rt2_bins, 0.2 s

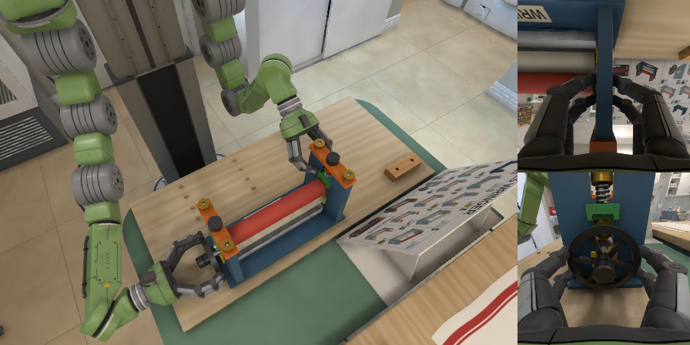R 577 -127 78, 0 100 1, 100 0 0, 93, tips 19 -54 147, 18 55 146, -18 55 147, -18 -54 146. L 532 213 143, 79 1 -62, -1 100 1, 13, tips 18 15 146, 18 -14 145, -18 -17 146, -18 18 146. Base. Camera 851 -130 800, -48 26 -83, 51 86 -3

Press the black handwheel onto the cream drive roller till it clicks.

0 129 130 128 128 128 128 96 128 128 128 128 128 128 128 128 128 127 128 128 128 128 128 128 128 128 254 128 128 128 128 128 128 128 128 128 128 128 128 128 128 128
